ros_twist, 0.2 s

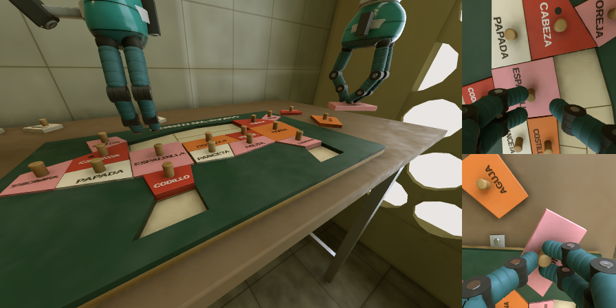R 557 -264 90, -1 0 -100, -81 -58 1, 1, tips 0 -9 146, 12 11 148, -12 7 147. L 422 126 73, 1 -1 -100, 95 33 0, 20, tips 0 19 145, 12 -18 147, -12 -18 146. Base. Head 0 28. Camera 193 -1 134, 88 0 -47, 0 -100 0

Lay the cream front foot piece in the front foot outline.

right_twist: {linear: {x: -0.009, y: 0.182, z: 0.007}, angular: {x: 0.04, y: 0.00, z: 0.27}}
right_gripper: {position: 0.000}
right_thumb: {thumb_x: 0.000, thumb_y: 0.000, thumb_z: 0.000}
right_index: {index_x: 0.000, index_y: 0.000, index_z: 0.000}
right_middle: {middle_x: 0.000, middle_y: 0.000, middle_z: 0.000}
left_twist: {linear: {x: 0.078, y: 0.165, z: 0.048}, angular: {x: 0.02, y: 0.01, z: 0.81}}
left_gripper: {position: 0.020}
left_thumb: {thumb_x: 0.000, thumb_y: 0.000, thumb_z: 0.000}
left_index: {index_x: 0.000, index_y: 0.000, index_z: 0.000}
left_middle: {middle_x: 0.000, middle_y: 0.000, middle_z: 0.000}
cmd_vel: {linear: {x: 0.000, y: 0.000}, angular: {z: 0.00}}
head: {pan: 0.00, tilt: 0.00}
